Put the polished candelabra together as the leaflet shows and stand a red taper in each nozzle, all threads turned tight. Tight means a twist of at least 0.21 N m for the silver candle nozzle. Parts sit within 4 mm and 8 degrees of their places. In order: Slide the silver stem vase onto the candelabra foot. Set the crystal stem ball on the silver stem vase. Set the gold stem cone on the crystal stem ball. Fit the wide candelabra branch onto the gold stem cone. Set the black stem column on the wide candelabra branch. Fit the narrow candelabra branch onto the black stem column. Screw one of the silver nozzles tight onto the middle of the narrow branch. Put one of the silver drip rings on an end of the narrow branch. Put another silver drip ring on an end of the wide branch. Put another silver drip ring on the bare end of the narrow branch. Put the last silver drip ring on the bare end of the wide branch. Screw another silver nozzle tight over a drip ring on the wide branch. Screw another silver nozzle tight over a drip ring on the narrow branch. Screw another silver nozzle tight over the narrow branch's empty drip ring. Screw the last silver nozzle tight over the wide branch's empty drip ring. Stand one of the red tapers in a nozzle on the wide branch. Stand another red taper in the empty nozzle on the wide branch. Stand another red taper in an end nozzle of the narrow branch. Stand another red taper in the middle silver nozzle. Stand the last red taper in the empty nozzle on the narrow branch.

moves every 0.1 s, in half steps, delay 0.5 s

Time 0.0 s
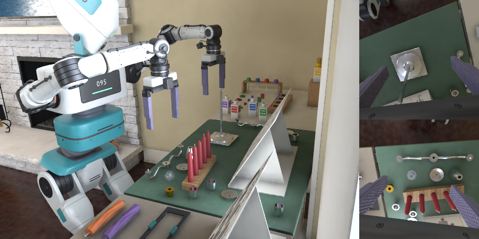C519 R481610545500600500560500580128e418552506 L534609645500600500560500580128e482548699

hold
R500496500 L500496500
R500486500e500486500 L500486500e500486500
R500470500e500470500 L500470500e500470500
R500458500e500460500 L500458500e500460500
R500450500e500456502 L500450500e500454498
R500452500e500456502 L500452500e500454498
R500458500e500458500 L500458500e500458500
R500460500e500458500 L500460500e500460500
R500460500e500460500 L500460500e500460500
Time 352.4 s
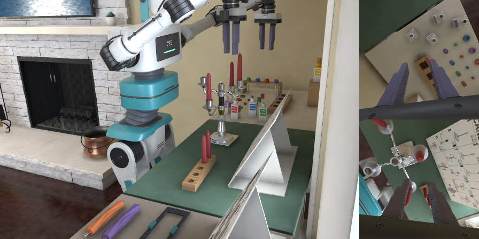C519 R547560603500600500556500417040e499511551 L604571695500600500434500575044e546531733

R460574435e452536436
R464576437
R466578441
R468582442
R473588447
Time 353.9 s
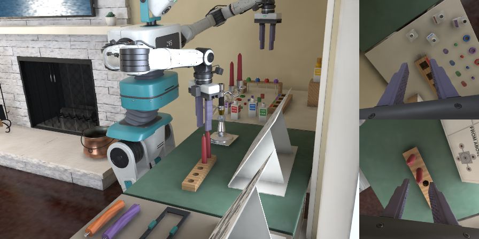C519 R518622557499600500556501417040e467544503 L604571694500600500434500575044e546531733

hold
R503500501
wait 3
R497522499
R497544499
R497556499
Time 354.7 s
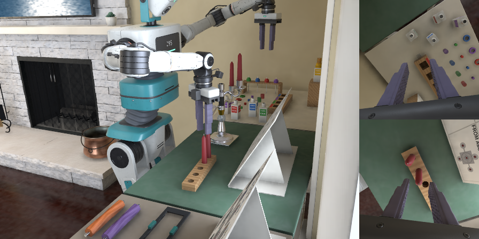C519 R518624557500600500556500417040e467546503 L604571695500600500434500575044e546531733

R500556500
R500550500
R500542500
R500524500
hold
hold
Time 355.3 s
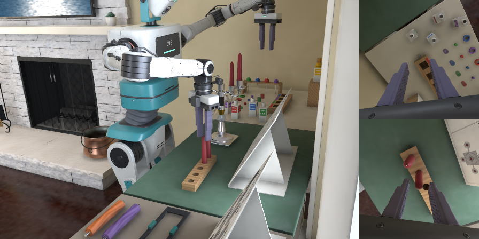C519 R518632557499600500556500417040e468550503 L604571695500600500434500575044e546531733

R500500500500498500474
hold
hold
hold
R500500500500502500495
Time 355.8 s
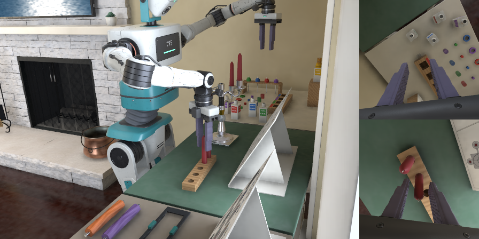C519 R518641557499600500556500417040e469554503 L604571695500600500434500575044e546531733

hold
hold
R500476500
R500452500
R495440503
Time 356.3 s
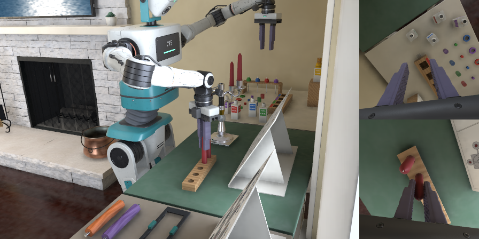C519 R518641557499600500557500418017e469554503 L604571695500600500434500575044e546531733

R486434509
R468432522500500500500
R449432537e491462500
R444432551e503458505
R450434559e517458512
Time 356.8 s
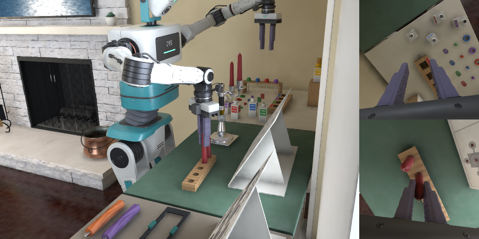C519 R518636557500600500556500417016e468552503 L604571695500600500434500575044e546531733

R461434567
R472432573
R486432578
R500434580
R517434578
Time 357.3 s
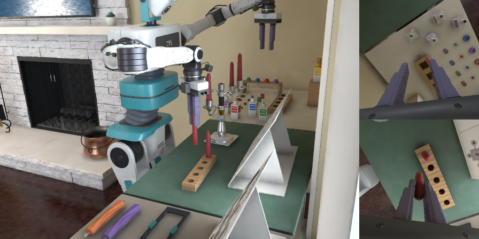C519 R508617564501600500556500417016e466542503 L604571694500600500434500575044e546531733

R530436577
R541442573e548454568
R549446572
R558448568
R566452564
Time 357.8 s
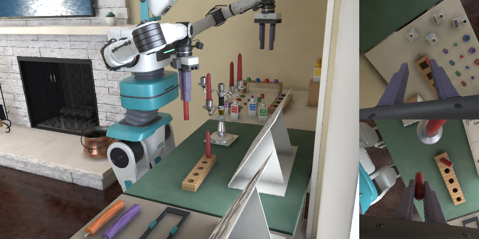C519 R502598584500600499556500417016e480529513 L604571695500600500434500575044e546531733

R571456562
R575460560
R577468556
R578476549
R563488535
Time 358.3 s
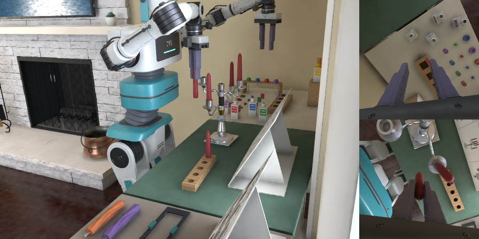C519 R514582605499600500556500417016e494517533 L604571695500600500434500575044e546531733

R543502522
R524506509
hold
hold
hold
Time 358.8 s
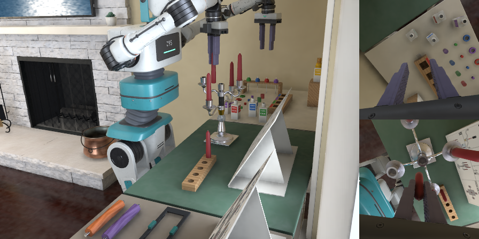C519 R534572621499600500557501418016e503515554 L604571695500600500434500575044e546531733

hold
R501504502
R499508503
R499510503
R499510503
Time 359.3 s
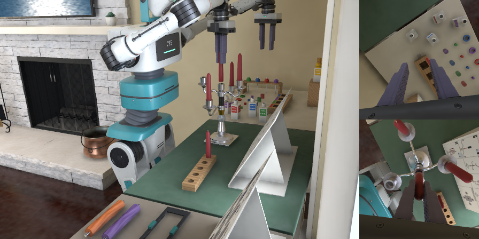C519 R540572624500600500556500417016e505516558 L604571695500600500434500575044e546531733

R500510500
R500510500
R500510500
R500510500
R500510500
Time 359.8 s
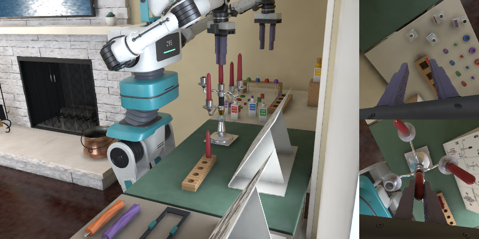C519 R540574624500600500556500417016e505516558 L604571695500600500434500575044e546531733

R500510500
R500510500
R500510500
R500510500
R500510500
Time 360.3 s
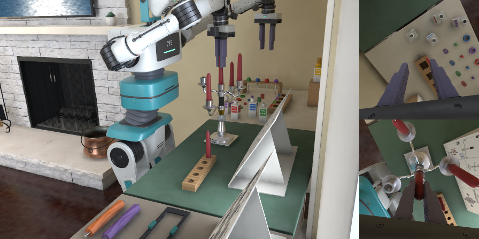C519 R540577624500600500557500417016e505517558 L604571695500600500434500575044e546531733

hold
hold
hold
R500500500499500498515
hold
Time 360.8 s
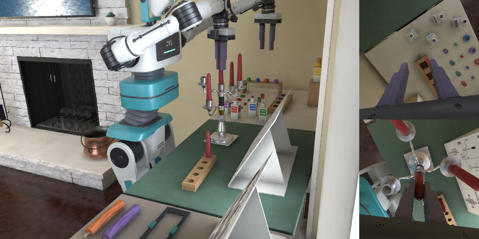C519 R540580624500600500556500417016e506519558 L604571695500600500434500575044e546531733

hold
hold
hold
hold
hold
hold
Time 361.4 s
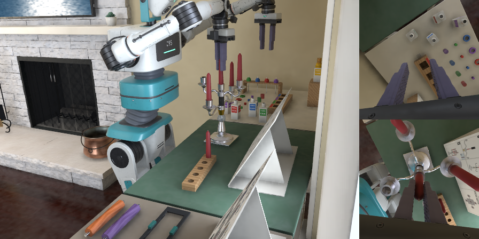C519 R540580624500600500556500417016e506519558 L604571695500600500434500575044e546531733

R500478500
R500454500
R498438501
R501432497500500500508
R506436484
R510450464
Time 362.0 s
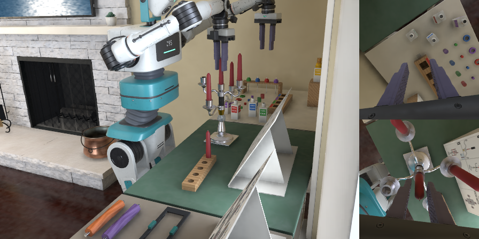C519 R540580624500600500556500417031e506519558 L604571695500600500434500575044e546531733

R512472437
R512496413
R505520403
R497536404
R487546411
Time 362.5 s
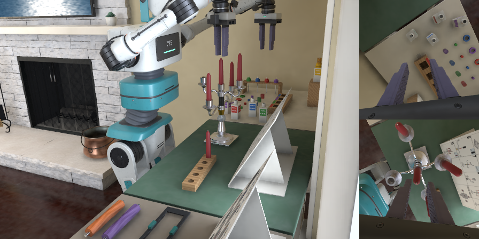C519 R541563622501600500556500417033e503512559 L604571695500600500434500575044e546531733

R478554420
R472564427
R468570433e465534435
R468574442e463534440
R466576447e464538446
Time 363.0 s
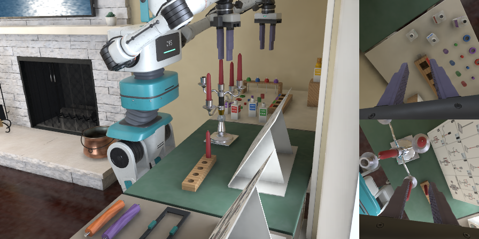C519 R542566598501600500556500417039e498515542 L604571695500600500434500575044e546531733

R463582455e466544452
R464586462e467544458
R467588467e470544465
R469590472e476544472
R475592481e483546479
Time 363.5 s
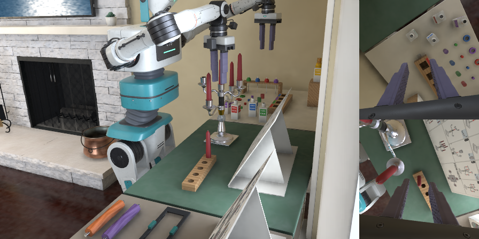C519 R534585579501600500556500417039e488525522 L604571695500600500434500575044e546531733

R482588486501500502500e492544488
R489570492e497536495
R495550498e498522496
R498526501 Le499492498
hold
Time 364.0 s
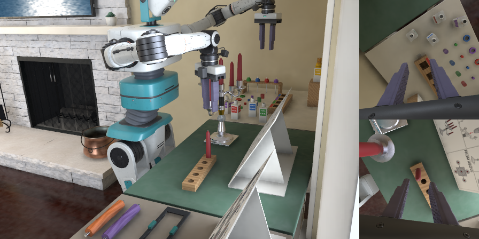C519 R524609569501600500556500417039e479538510 L604571694500600500434500575044e546531733

hold
hold
R502522499
R503546501
R500556500
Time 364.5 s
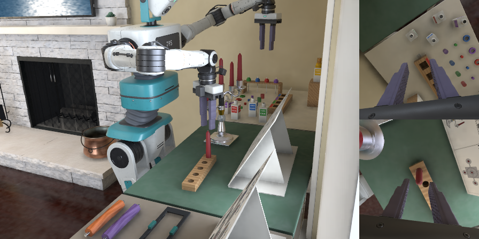C519 R522624568500600500556500417039e478546508 L604571695500600500434500575044e545531733

R500556500
R500552500
R500542500
R500524500
hold
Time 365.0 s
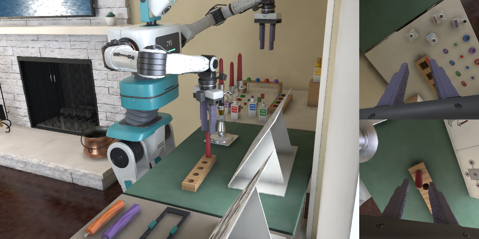C519 R523630568500600500556501417039e479548509 L604571695500600500434500575044e545530733

hold
R500500500500498500474
hold
hold
hold
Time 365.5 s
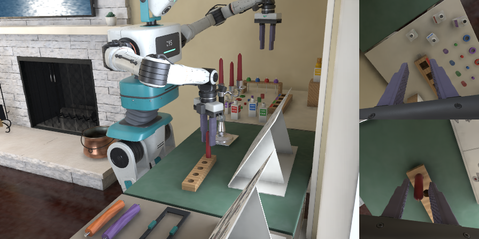C519 R523641568500600500556501417039e480555509 L604571695500600500434500575044e545530733

hold
R500500500500500500495
hold
hold
R500476500
